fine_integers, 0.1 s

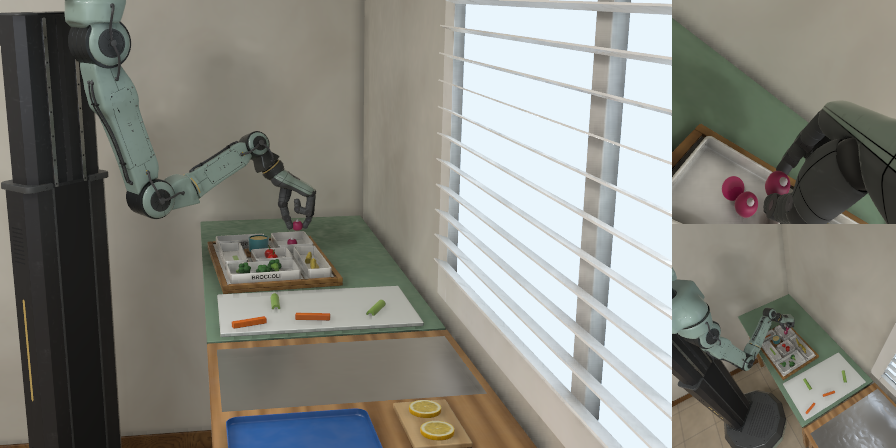R 262 528 97, 1 0 -100, 73 69 0, 13, tips 19 32 149, 21 75 150, 8 53 80, -13 50 72. Base. Camera 1802 -1480 743, -56 79 -25, 82 57 0
26227,52772,9736,12417,28752,-11,1342,1929,3159,14873,2114,7513,15019,846,5308,8012,-1326,4962,7154,0,0,0

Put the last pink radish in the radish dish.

22100,54840,7691,11583,29198,13,0,1939,3780,14767,2164,6981,14944,842,5244,8082,-1324,4965,7145,-18,0,1
